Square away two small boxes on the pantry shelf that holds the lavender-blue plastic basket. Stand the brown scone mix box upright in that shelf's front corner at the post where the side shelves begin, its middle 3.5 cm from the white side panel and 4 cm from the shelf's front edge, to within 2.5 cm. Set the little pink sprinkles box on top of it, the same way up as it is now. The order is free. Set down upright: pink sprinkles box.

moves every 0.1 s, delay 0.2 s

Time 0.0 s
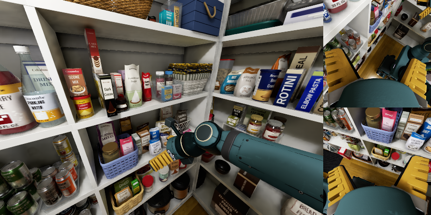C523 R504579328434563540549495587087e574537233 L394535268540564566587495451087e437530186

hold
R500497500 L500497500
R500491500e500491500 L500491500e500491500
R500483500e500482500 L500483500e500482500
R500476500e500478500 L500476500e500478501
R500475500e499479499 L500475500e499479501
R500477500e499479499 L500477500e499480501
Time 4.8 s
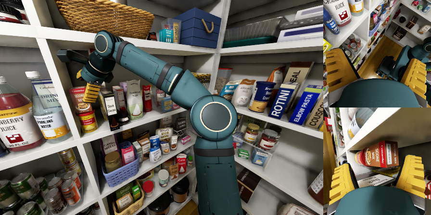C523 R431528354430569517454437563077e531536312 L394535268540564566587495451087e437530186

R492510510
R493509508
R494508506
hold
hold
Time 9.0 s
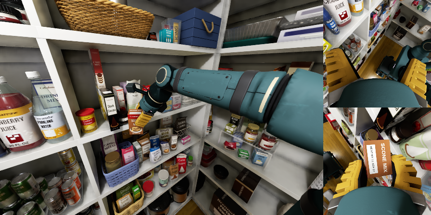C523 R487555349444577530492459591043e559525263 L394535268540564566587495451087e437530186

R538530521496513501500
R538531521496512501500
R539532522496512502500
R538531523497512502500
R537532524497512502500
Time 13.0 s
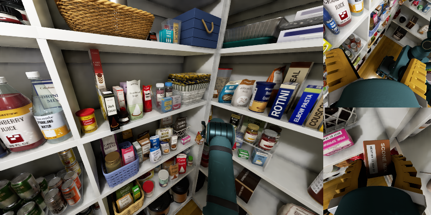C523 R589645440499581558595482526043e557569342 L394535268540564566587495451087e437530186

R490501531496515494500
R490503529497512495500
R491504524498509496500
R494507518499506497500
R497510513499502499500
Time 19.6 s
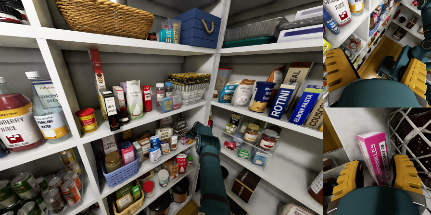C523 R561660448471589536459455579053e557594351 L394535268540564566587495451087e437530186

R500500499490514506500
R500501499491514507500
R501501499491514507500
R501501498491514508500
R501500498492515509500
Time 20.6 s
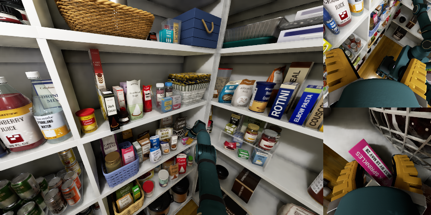C523 R562660447461588527515477596053e559608353 L394535268540564566587495451087e437530186

R500501499496515511500
R501501499497515511500
R501500499498515511500
R501500499499515511500
R500500499499514511500
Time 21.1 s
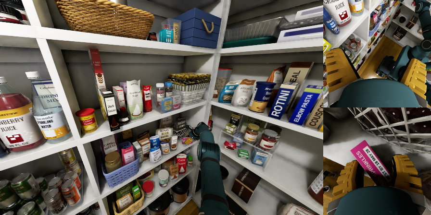C523 R562660446452581534547491588053e562601351 L394535268540564566587495451087e437530186

R500501499500513510500
R500501499501512509500
R500501499500509507500
R500501500500505504500
hold
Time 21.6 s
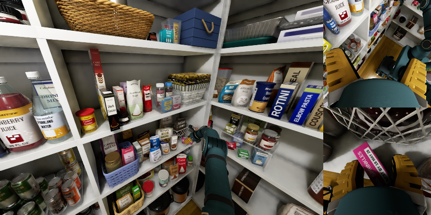C523 R562660446448573544564499577053e565594349 L394535268540564566587495451087e437530186

R500500501500501501500
hold
R500500500501500500490
R500500500501500500470
R500500500500500500500
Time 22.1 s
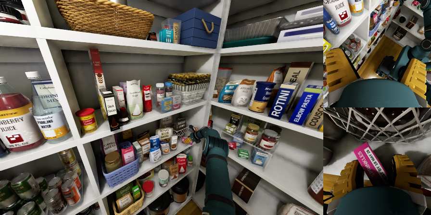C523 R562660446448572546566500575053e566593348 L394535268540564566587495451087e437530186

hold
hold
hold
hold
hold
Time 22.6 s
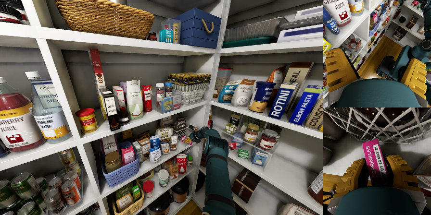C523 R562660446448572546566500575030e566593348 L394535268540564566587495451087e437530186

hold
R500500500500500500495
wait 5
R501494498500501500500
R503487496500503500500
R505476493500506500500
R507469491500508500500
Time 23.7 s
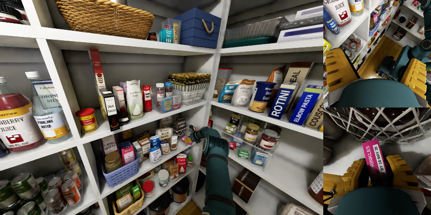C523 R562658445448572546567500574030e566589347 L394535268540564566587495451087e437530186

R509464493500509499500
R510466496500511499500
R514469502500515499500
R515473507501518500500
R516477511501519499500
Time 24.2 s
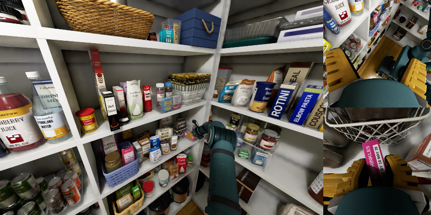C523 R568640443460572557581499558030e565572340 L394535268540564566587495451087e437530186

R516480513500519499500
R515485514500519499500
R515488515501519499500
R515494516501519498500
R514498516500519498500
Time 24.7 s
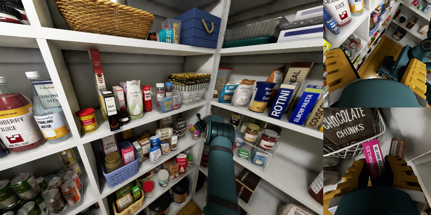C523 R575631449481572567596498529030e559569340 L394535268540564566587495451087e437530186

R512501517500518499500
R511502515500516499500
R508502511501512499500
R505501506501507499500
R502501503500504500500
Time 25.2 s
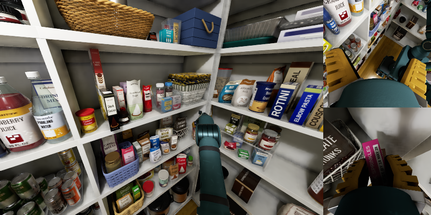C523 R583630457504572569600496498030e551576346 L394535268540564566587495451087e437530186

hold
hold
hold
R500501502500501500500
R499502504499502501500
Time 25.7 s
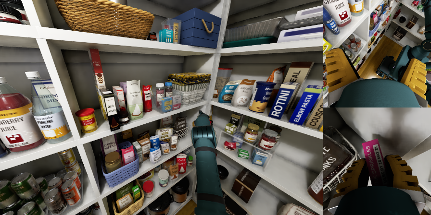C523 R583631458508572569600496493030e550578347 L394535268540564566587495451087e437530186

R498505506498503501500
R498507507499504501500
R499507505
R500506502500501500517
hold
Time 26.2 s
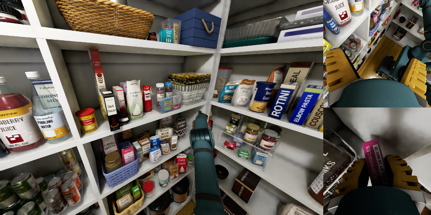C523 R583633461510573567599497488030e549584350 L394535268540564566587495451087e437530186

hold
hold
hold
hold
hold
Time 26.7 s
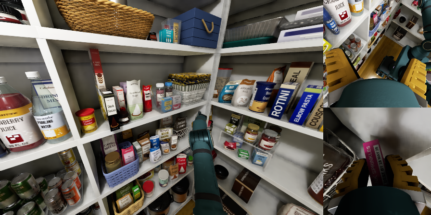C523 R583634461511573567599497487046e549584350 L394535268540564566587495451087e437530186

hold
R500497494
R500493488
R499487480
R499485473499500500540
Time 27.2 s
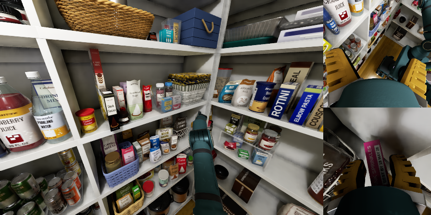C523 R583633459511573567599497487046e548580348 L394535268540564566587495451087e437530186

R499485466499500500540
R500488462500500500540
R500490460500500500540
R499493460499500500538
R499496470
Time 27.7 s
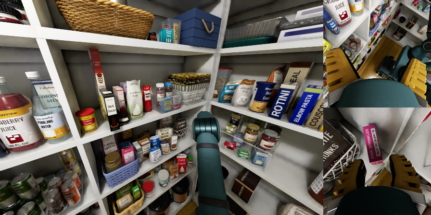C523 R583626443511573568599497487058e548557335 L394535268540564566587495451087e437530186

R500498482
R500500492
R500500498
hold
hold
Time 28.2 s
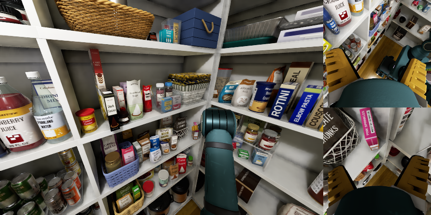C523 R582624431511573567599497487087e550550328 L394535268540564566587495451087e437530186

hold
hold
hold
hold
hold
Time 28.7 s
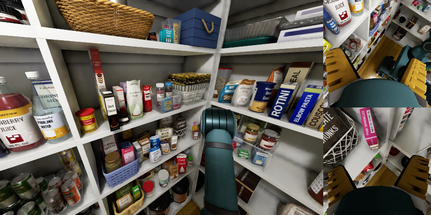C523 R582624431511574567599497487087e550550328 L394535268540564566587495451087e437530186

hold
hold
hold
hold
hold
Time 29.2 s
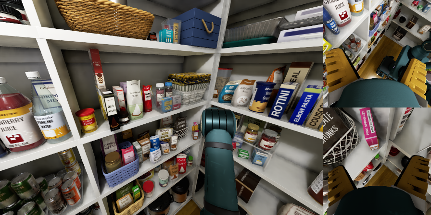C523 R582624431511574567599497487087e550550328 L394535268540564566587495451087e437530186

done
